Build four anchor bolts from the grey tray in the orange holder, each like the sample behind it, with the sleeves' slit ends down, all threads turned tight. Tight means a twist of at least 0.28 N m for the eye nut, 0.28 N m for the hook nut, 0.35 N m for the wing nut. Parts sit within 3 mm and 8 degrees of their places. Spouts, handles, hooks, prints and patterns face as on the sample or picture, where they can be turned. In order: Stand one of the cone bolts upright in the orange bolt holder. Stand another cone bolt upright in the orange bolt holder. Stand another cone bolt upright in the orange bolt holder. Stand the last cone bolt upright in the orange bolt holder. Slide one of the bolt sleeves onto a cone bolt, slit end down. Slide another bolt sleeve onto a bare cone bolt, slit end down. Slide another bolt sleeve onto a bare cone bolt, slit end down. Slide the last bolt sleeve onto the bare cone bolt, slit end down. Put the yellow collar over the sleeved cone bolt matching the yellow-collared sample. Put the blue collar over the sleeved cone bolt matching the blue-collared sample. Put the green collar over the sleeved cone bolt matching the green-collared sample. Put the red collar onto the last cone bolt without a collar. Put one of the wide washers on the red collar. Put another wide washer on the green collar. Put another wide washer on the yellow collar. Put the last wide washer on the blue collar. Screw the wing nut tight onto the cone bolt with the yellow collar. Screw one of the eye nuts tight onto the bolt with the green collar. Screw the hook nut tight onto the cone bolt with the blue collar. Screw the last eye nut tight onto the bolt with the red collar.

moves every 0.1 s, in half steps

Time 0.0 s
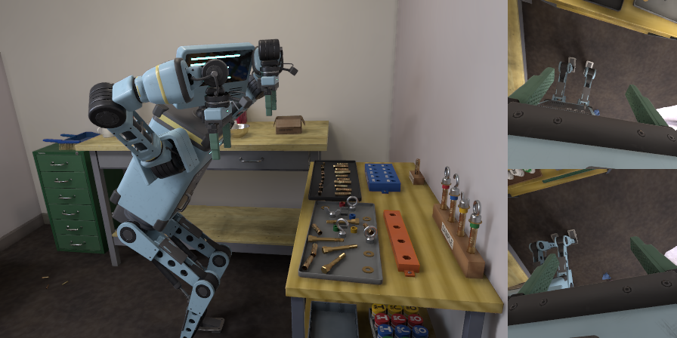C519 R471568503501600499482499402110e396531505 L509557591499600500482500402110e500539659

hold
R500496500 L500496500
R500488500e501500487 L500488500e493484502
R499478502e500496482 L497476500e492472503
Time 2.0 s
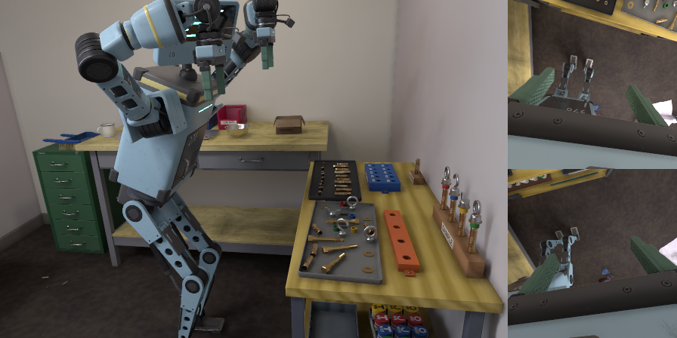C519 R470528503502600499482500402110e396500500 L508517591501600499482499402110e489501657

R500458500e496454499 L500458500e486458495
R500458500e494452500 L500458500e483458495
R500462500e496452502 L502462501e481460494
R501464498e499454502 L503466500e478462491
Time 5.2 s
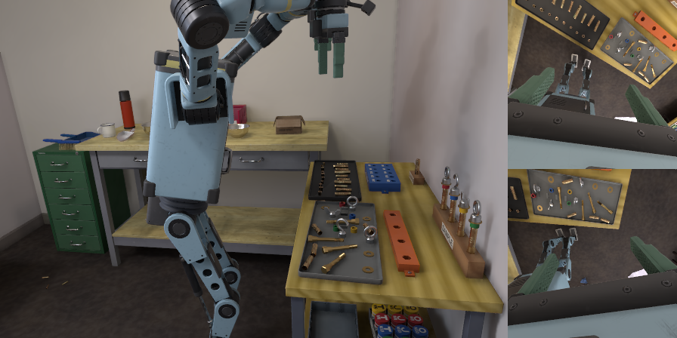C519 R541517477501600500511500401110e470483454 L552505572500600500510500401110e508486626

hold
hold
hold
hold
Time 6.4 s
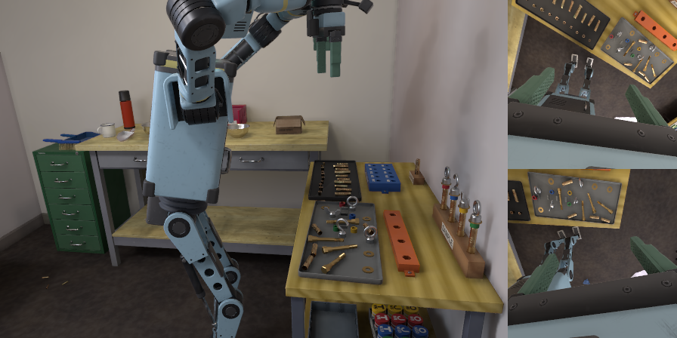C519 R540516476502600501507501400110e469483453 L551505573500600500510500401110e508486626

R490494484504508495500
R489494479505510497500
R487494478507514495500
R486494477508516494500
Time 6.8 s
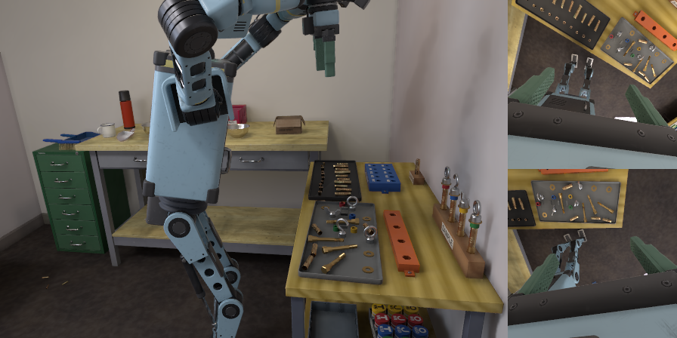C519 R537515471506600505498505400110e465487450 L552505573500600500510500401110e508486626

R484494473508516494500
R483494471508516494500
R483496471511518494500
R481498473514518493500
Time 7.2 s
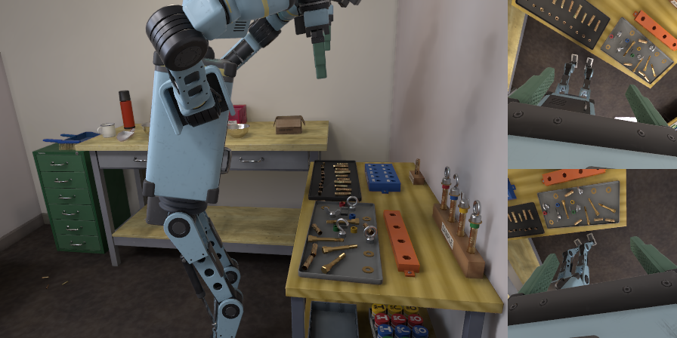C519 R533514465512599512486514402110e460493445 L551505573500600500510500401110e508486626

R483500474514518493500
R484502473514518493500
R486504474515518495500
R487506478515518495500e490550478
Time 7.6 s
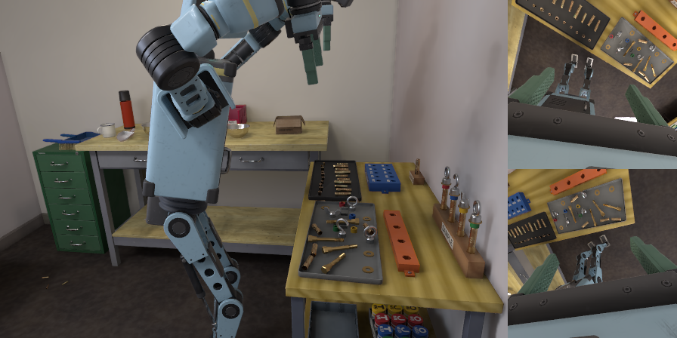C519 R530514459519596521474526407110e455502440 L551505573500600500510500401110e508486626

R489508482517518496500e496556478
R493510486517516496500e502554480
R499510489517516496500e505552483
R504512493518514497500e512554484
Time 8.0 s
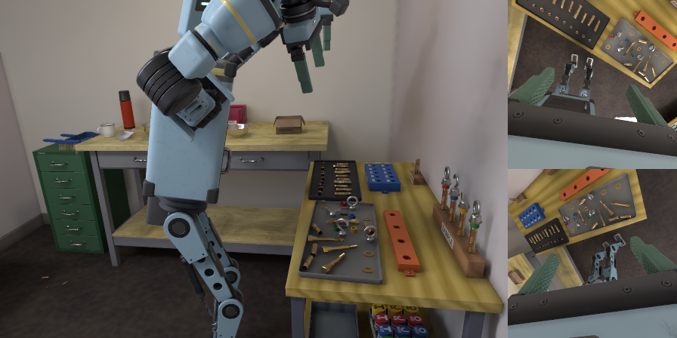C519 R529517457525592531464538415110e455513436 L551505573500600500510500401110e508486626

R511520496517510499500e523556486
R527534500511506499500e536556489
R549558505506502502500e552560492
R569584510496494505500e562556496
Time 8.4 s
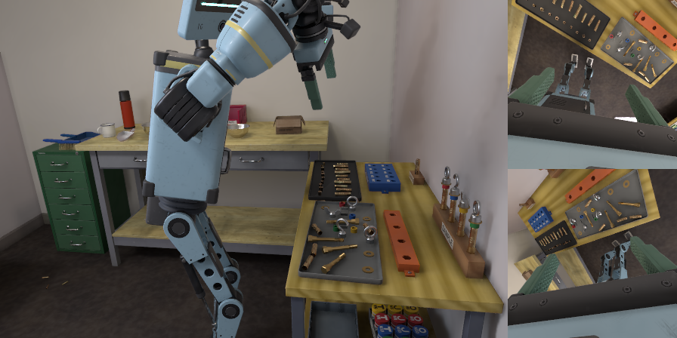C519 R537526457526589537461544420110e463526433 L551505573500600500510500401110e508486626

R577604515485486508500
R579622519476478509500
R574634522472472510500e563538510
R562636523471466509500
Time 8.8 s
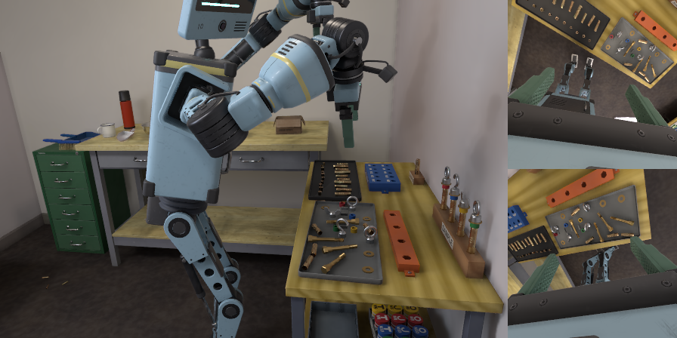C519 R552552461514596524472528408110e477536435 L552505573500600500510500401110e508486626

R554638526468460509500
R539630529468458512500e554530518
R523610525471458512500e544520517
R511596523475458513500e536516516
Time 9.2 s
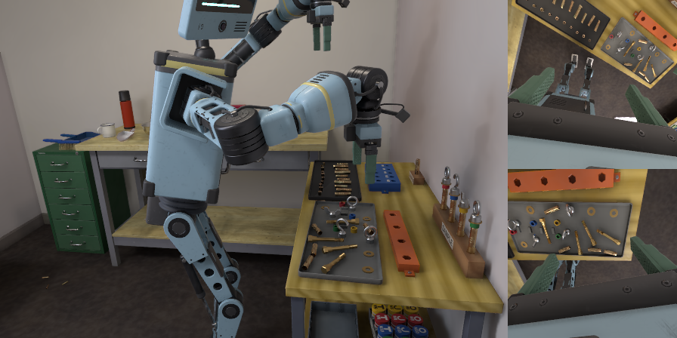C519 R560578467501600504502504400110e488542439 L552505573500600500510500401110e508486626

R501586520480460514500e532512515
R492572515483464517500e528506514
R485562511484466518500e525502511
R480552504486466519500e520498510
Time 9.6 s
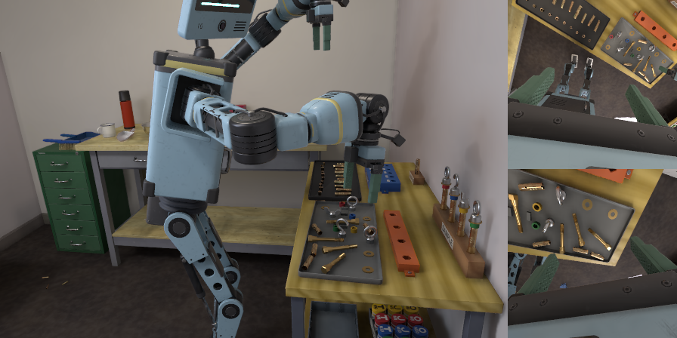C519 R558594470489599490530494405110e494544442 L552505573500600500510500401110e508486626

R477546501487470521500e519498509
R479534497488474519500e516494509
R476534494490474520500e515496508
R477528490491476519500e513494506
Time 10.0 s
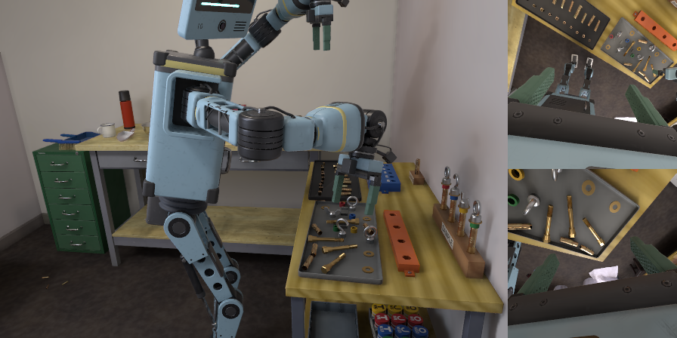C519 R553601469478595478550492414110e498543443 L551505573500600500510500401110e508486626

R475528489491478519500e513494506
R478522489493480517500e510492506
R481518488493482517500e510492506
R481516488492482515500e510492506
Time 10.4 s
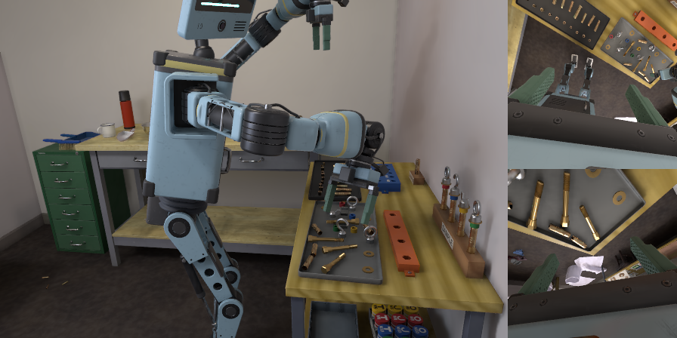C519 R549606466469590469563495422110e500541445 L551505573500600500510500401110e508486626

R482514487492484515500e507494504
R485510487494486513500e506494502
R485510487495488512500e506494502
R486508488496490510500e503494503
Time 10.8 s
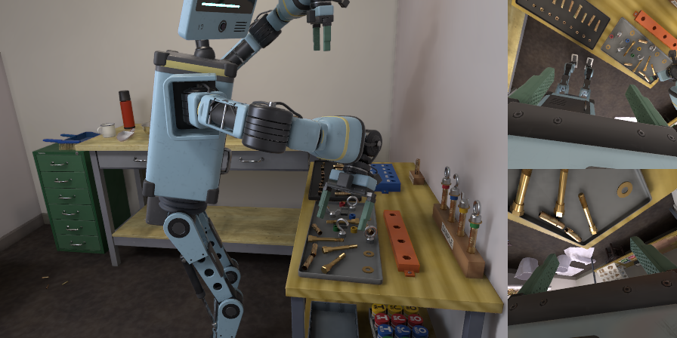C519 R545609463465585462571497429110e502540446 L552505573500600500510500401110e508486626

R489504491495492509500e505494504
R491506492496494507500e503496503
R492506493498494506500e504498501
R495500493499496504500
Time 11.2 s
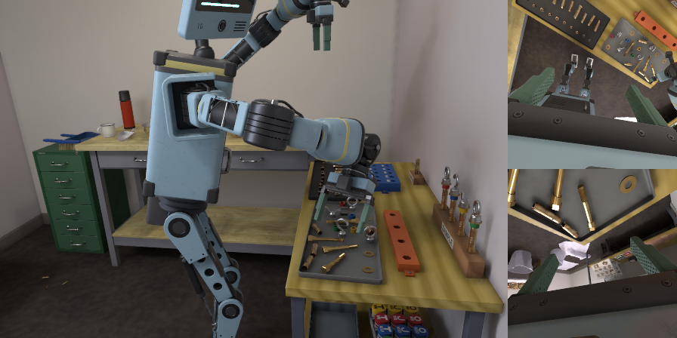C519 R544610462462582458574500433110e503539446 L552505573500600500510500401110e508486626

hold
R498498499
hold
hold
hold
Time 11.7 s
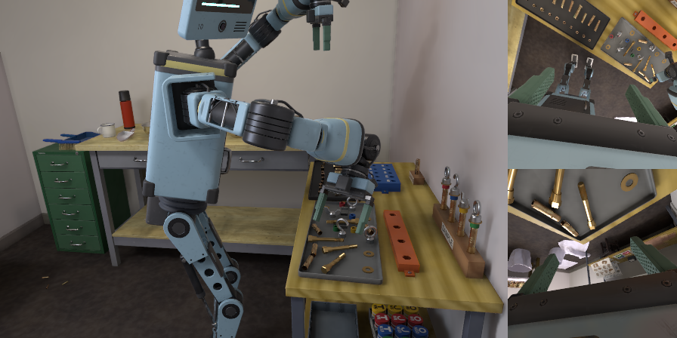C519 R543609461462582458574500433110e503539446 L551505573500600500510500401110e508486626

R500512500499500502460 L502500513e498494514
R498528499499500502460 L505500528e495486530
R498548499500500500460 L510500552e496484550
R498560496500502500460 L514502569e497484561
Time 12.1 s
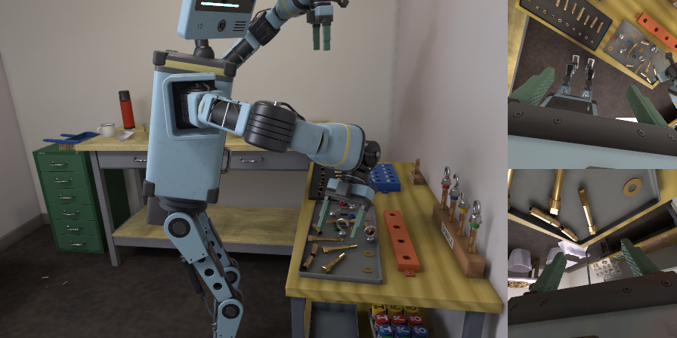C519 R543615461461582457574500433077e504541447 L552505579500600500510500401110e507484632

R498554496498502499460 L516502578e500492567
R500534497498500499460 L515498574e501498562
R500518500 L511500557e502502547
L505496537e499496526
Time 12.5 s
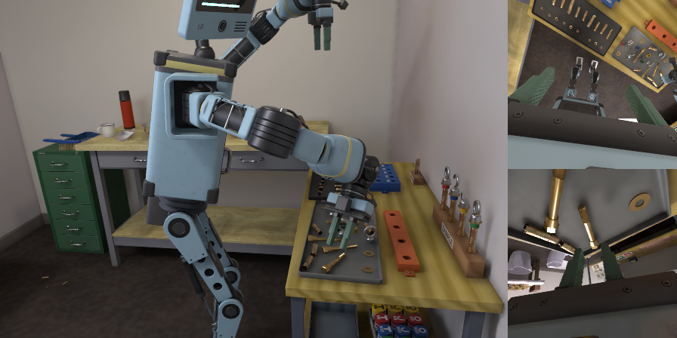C519 R543623461461581457574499433022e506544448 L555505594501600500510500401110e507483645

L504502517
R498500499
hold
hold
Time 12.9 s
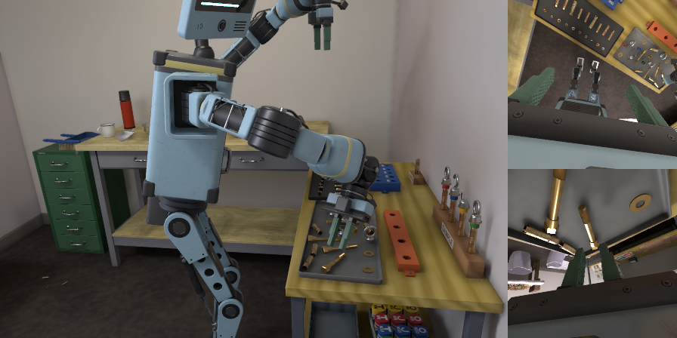C519 R543624460461581457574499433023e506544448 L556505596500600500510500401110e507483646

R502512501
R502524501
R500536500
R500540500501502498500
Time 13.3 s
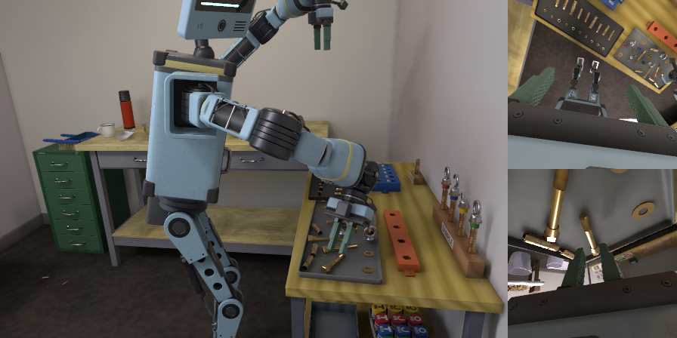C519 R543628461461581457574499433023e507545450 L556505596500600500510500401110e507483646

R500536500
R500524500
R500512500
hold
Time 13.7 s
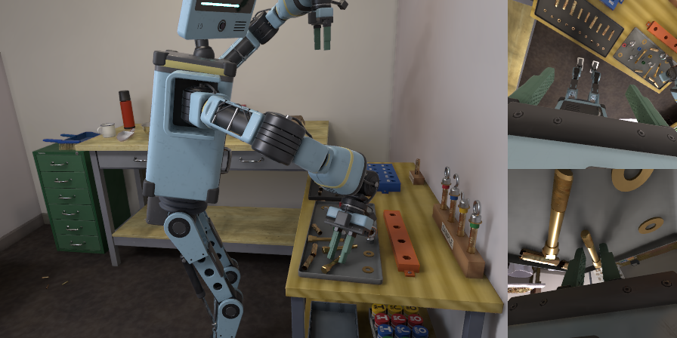C519 R543634461461582458573499432023e508548451 L556505596500600500510500401110e507483646

hold
hold
R500500500500500500477
hold
hold
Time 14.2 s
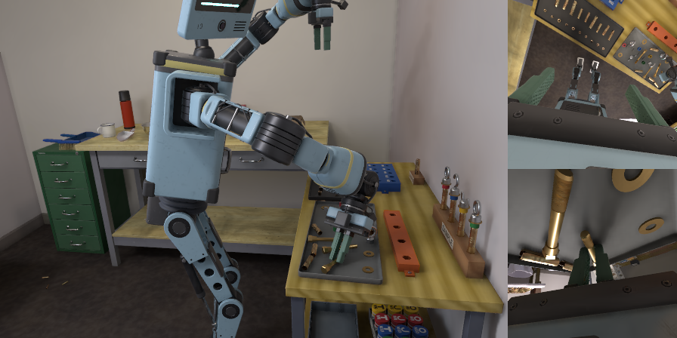C519 R543634461461582458573499432010e508548451 L556505596500600500510500401110e507483646

hold
hold
hold
R501480498
R503454500
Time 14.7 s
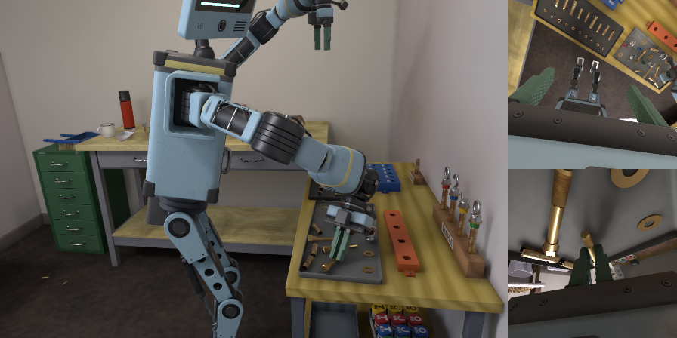C519 R543631460461582458573499432009e508547450 L556505596500600500510500401110e507483646

R508426507504500495500
R517410517508502488500
R541418541518508473500
R562442565527514460500e482472487
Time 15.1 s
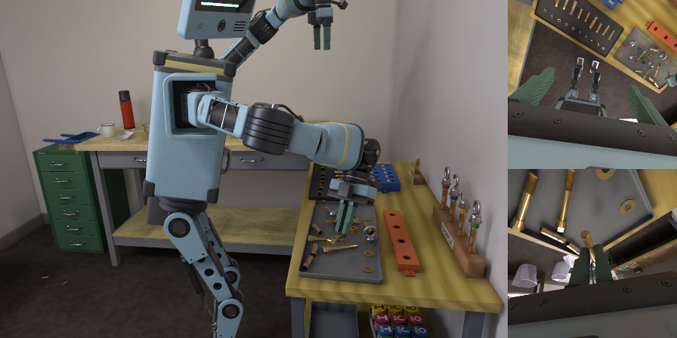C519 R549614467473591467570496429009e503541446 L556505596500600500510500401110e507483646

R577464582532516448500e485480490
R585474588537516442500e487490491
R586478589539516441500
R588476588539518441500
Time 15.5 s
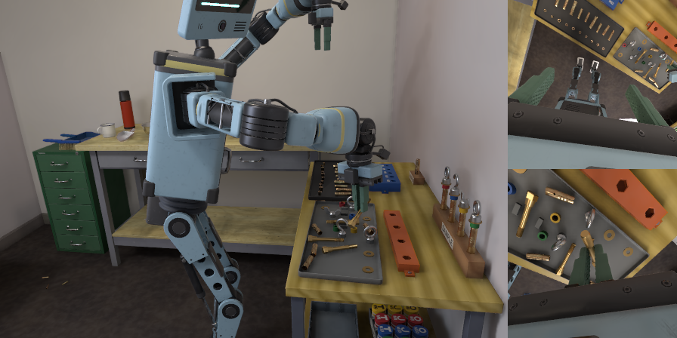C519 R567609485511599494558489419009e500539444 L556505596500600500510500401110e507483646

R588476588539518441500
R588474588539518438500
R586472587537516440500
R586470587539516441500
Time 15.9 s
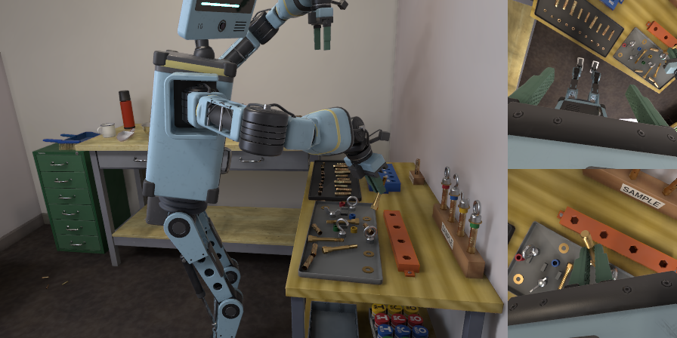C519 R586602504553583516542491410009e500541444 L556505596500600500510500401110e507483646

R579480580536514447500
R568494571534514450500
R553522555524510460500
R532554536517506475500
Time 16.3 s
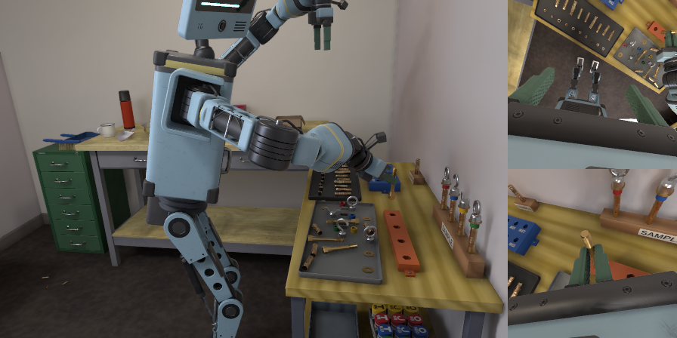C519 R599604517577558526532499405009e505550449 L556505596500600500510500401110e507483646

R515566519509504487500
R503560505
R500538500
hold
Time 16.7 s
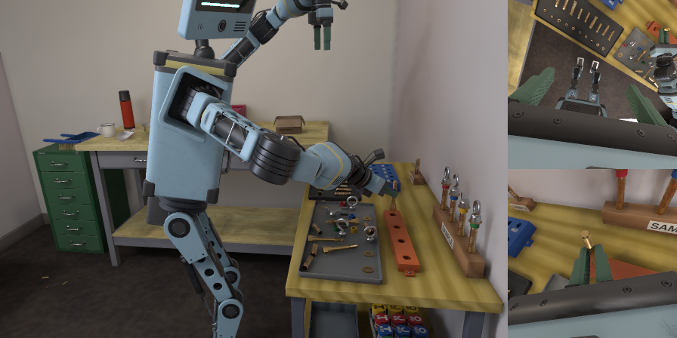C519 R600614519580554526531500405009e505559452 L556505596500600500510500401110e507483646

hold
R498502499
hold
R500506497500498500500
